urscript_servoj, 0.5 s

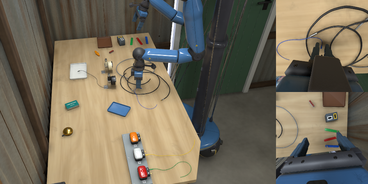R joints -5 -6 130 0 -104 150, 435 -185 194, 34 3 -94, 54 -82 17, 94. L joints 14 -22 115 0 -93 -2, 292 269 30, 0 0 -100, 21 -98 0, 20. Torso joints 758. Base. Camera -36 1512 1081, 20 -73 -65, -96 -27 1
servoj([-0.0876, -0.1130, 2.2773, -0.0026, -1.8169, 2.6204]) # right
rq_move(0) # right
servoj([0.2496, -0.3814, 2.0109, 0.0016, -1.6285, -0.0364]) # left
rq_move(200) # left
set_torso([0.758])
set_base([0.000, 0.000, 0.0000])

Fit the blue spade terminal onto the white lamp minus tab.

servoj([0.2462, -0.3866, 1.9568, 0.0019, -1.5677, -0.0297]) # left
set_base([0.000, 0.000, -0.0002])
